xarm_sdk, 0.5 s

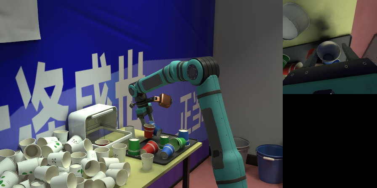R 638 -414 798, -29 -8 -96, -5 -99 9, 77. Camera -174 1451 1462, 41 -88 -23, -91 -42 0
arm.set_servo_cartesian([638.0, -414.5, 798.4, 174.4, 16.3, -4.5])
arm.set_gripper_position(593)

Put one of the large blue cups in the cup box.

arm.set_servo_cartesian([578.9, -374.8, 826.4, 174.1, -5.6, -11.8])
